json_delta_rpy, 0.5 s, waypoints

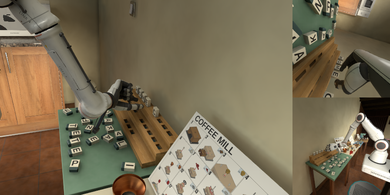R 741 75 139, 93 9 -35, -8 99 7, 20, tips 22 38 176, 22 96 178, 9 62 97, -14 58 87, -31 57 78. Base. Camera 424 -747 620, 36 81 -46, 93 -36 8

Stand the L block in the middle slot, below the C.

{"arm": {"position": {"x": -49.2, "y": -58.5, "z": -29.0}, "rotation": {"roll": -4.1, "pitch": 33.1, "yaw": 2.3}, "thumb": {"thumb_x": 0.4, "thumb_y": 0.1, "thumb_z": 0.0}, "index": {"index_x": -0.1, "index_y": -0.7, "index_z": -0.1}, "middle": {"middle_x": 0.1, "middle_y": -0.4, "middle_z": 8.1}, "ring": {"ring_x": 0.1, "ring_y": -1.5, "ring_z": 5.8}, "little": {"little_x": 1.3, "little_y": -0.9, "little_z": 5.9}}}
